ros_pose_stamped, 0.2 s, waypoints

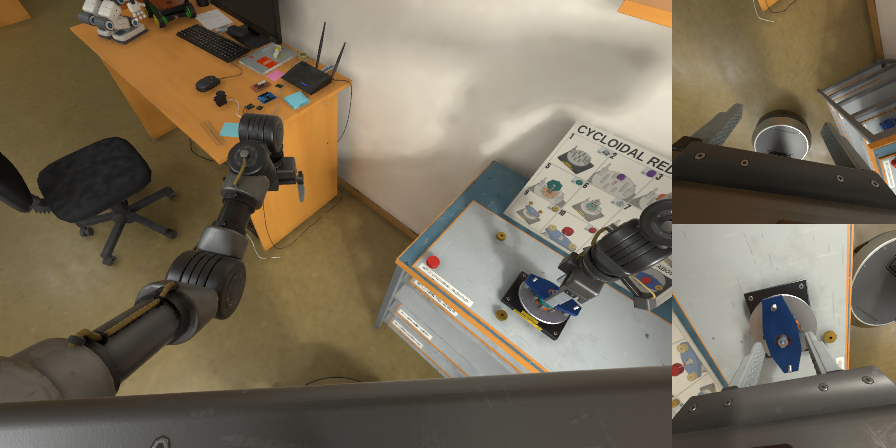R 352 -520 107, 1 0 -100, -68 73 0, 58. L 621 121 148, 0 0 -100, 0 -100 0, 110. Base. Camera 121 -4 769, 55 -3 -83, -5 -100 0
right_pose: {position: {x: 0.3518, y: -0.5204, z: 0.1068}, orientation: {x: -0.367, y: 0.930, z: 0.001, w: 0.004}}
right_gripper: {position: 0.0576}
left_pose: {position: {x: 0.6214, y: 0.1207, z: 0.1481}, orientation: {x: -1.000, y: 0.000, z: 0.000, w: 0.000}}
left_gripper: {position: 0.1100}
base: {forward: 0.0000, left: 0.0000, turn_left: 0.000}

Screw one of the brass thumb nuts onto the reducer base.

right_pose: {position: {x: 0.3476, y: -0.5009, z: 0.1255}, orientation: {x: -0.449, y: 0.894, z: -0.001, w: 0.003}}
right_gripper: {position: 0.0456}
left_pose: {position: {x: 0.6214, y: 0.1210, z: 0.1482}, orientation: {x: -1.000, y: 0.000, z: 0.000, w: 0.000}}
